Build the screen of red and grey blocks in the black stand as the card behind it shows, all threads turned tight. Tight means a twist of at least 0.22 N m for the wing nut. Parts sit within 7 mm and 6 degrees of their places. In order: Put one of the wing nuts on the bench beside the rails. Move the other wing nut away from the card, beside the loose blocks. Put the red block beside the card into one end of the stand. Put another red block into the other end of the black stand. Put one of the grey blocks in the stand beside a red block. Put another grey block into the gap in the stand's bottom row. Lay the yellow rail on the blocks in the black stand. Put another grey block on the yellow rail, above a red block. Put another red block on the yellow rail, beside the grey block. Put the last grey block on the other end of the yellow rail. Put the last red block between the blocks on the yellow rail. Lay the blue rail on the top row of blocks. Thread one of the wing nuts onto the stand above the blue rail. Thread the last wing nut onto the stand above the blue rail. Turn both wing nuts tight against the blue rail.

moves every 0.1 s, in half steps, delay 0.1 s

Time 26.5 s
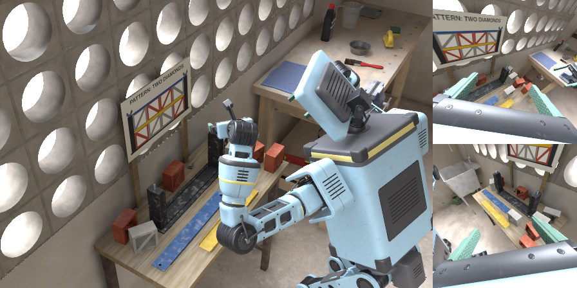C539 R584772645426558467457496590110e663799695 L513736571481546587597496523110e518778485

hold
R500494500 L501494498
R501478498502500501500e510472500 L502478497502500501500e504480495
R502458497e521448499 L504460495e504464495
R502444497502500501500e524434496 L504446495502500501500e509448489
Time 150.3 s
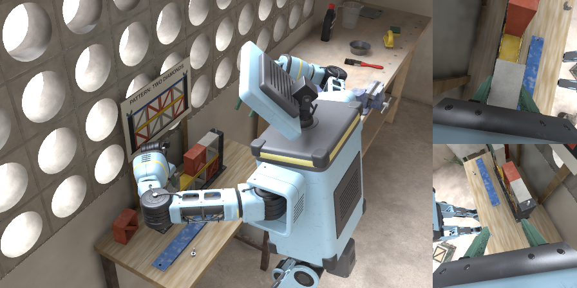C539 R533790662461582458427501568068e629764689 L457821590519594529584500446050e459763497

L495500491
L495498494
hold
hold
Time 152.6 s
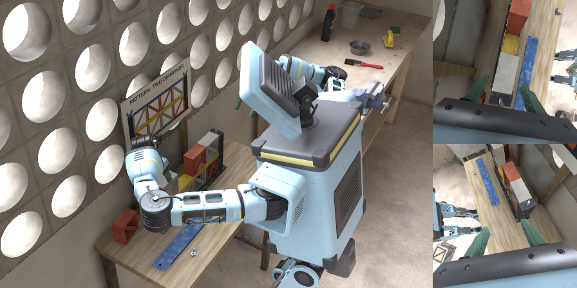C539 R533790662461582458427501568068e629764689 L449804579521592534585500448068e460758485

L433524430513492490500e514514443
L434548436511492493500
L433558443511492496500
L434568454510492497500
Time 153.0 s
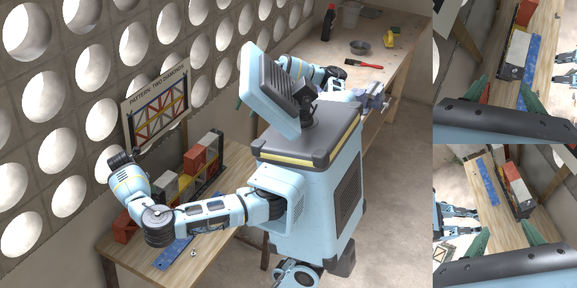C539 R533790662461582458427501568068e629764689 L435810565524587543588499453071e463762475

L435576462507492498500
L437582476504494498500
L441582485503494500500
L454568494
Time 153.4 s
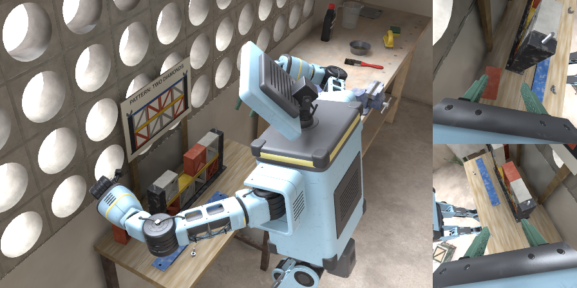C539 R533790662461582458427500568068e629764689 L422824558524584548590499457071e463768477

L469548501502498501500
L482526504
L492512501
L497502500
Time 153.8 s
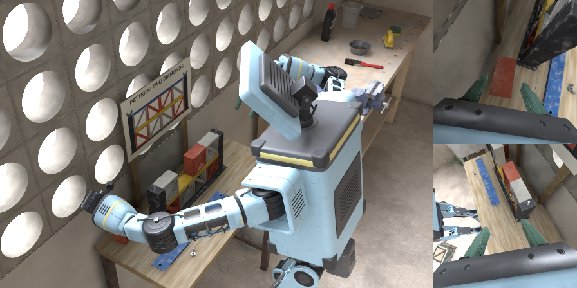C539 R533790662461582458427501568068e629764689 L415835558523583550591500459071e462774485

L500500500499498502500
L500500500
hold
hold
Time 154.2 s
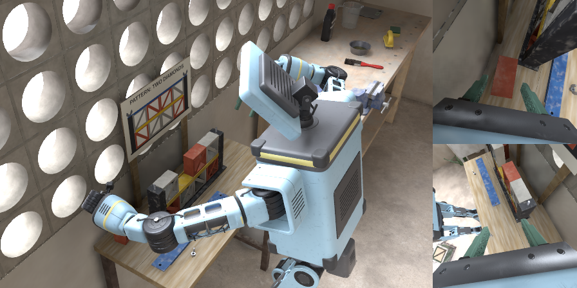C539 R533790662461582458427501568068e629764689 L414835558522584550591500459071e462774484

L504514508
L509530517
L510538523
L508536522
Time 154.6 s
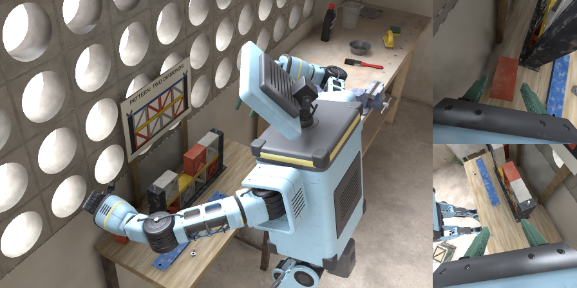C539 R533790662461582458427501568068e629764689 L416840560522584550591500459071e462776487

L508530519
L507526513
L506520512
L504514508
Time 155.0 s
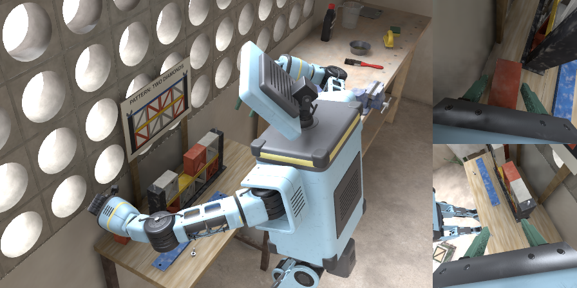C539 R533790662461582458427501568068e629764689 L417845563522584550591500459071e463779489

L501508506
hold
hold
L500500500500500500460
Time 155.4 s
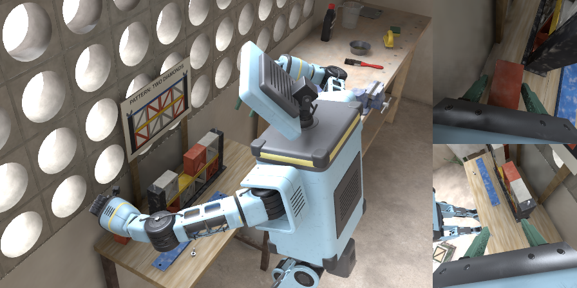C539 R533790662461582458427501568068e629764689 L417848565522584550591500459071e463780491

L500500500500500500460
L500500500500500500460
L500500500500500500460
L500500500501500498490
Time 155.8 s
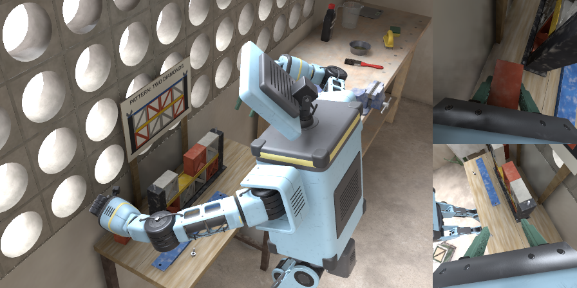C539 R533790662461582458427501568068e629764689 L418848565522584550591500459050e463780491

L500500500501500498490
L500500500500500500490
hold
hold
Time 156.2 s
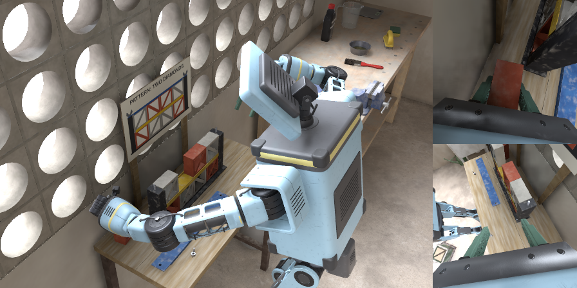C539 R533790662461582458427501568068e629764689 L418848565522584550591500459050e463780490

hold
hold
L500472500
L500440497
L496404495500500503500e492448471
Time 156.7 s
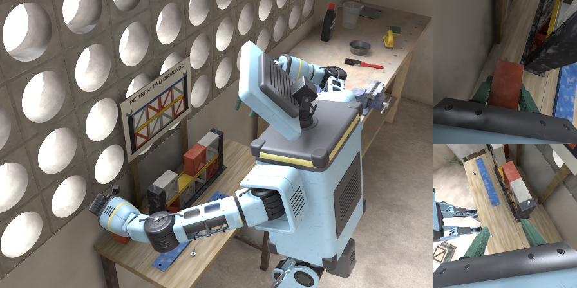C539 R532790662461582458427501568068e629764689 L417842565522584550591500460050e462777488

L497390488496500505500
L500384490496500505500
L509388495498502503500
L519388502498502503500
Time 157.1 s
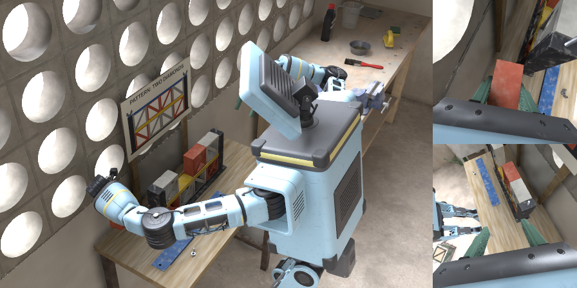C539 R533790662461582458427501568068e629763689 L418822563520586548591502459050e462768483

L527390508498502503500
L536394515498504503500
L544398522499504502500
L553404529499504502500e499456502
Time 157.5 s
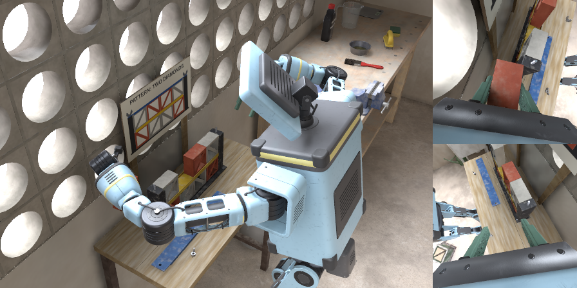C539 R533790662461582458427501568068e629764689 L425796565519587545590503457050e462757479

L560412537499504502500e499458507
L567422544499506502500e498464516
L572430551500506500500e497470523
L579448559501504498500e496476528
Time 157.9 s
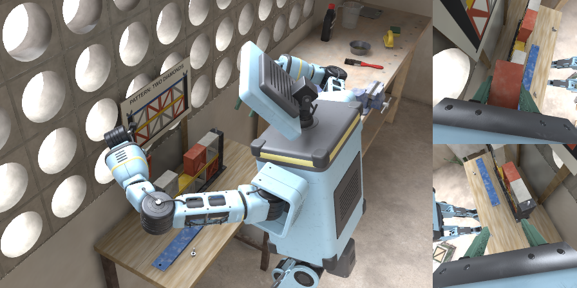C539 R533790662461582458427501568068e629764689 L440780574519588543589503454050e461749482

L581458566501506498500e496478538
L581480571502506497500e493488548
L579496577504506495500e492494552
L573522579504506495500e493506558
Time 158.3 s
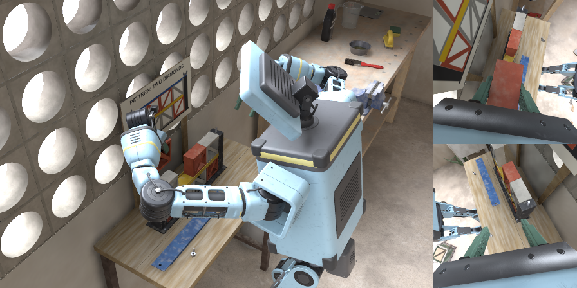C539 R533790662461582458427501568068e629764689 L457775590523587544587502450050e460746492

L563538579504506495500e493516561
L552554576504506495500e497524559
L540568566504504495500e498534554
L524556547505502496500e500530536
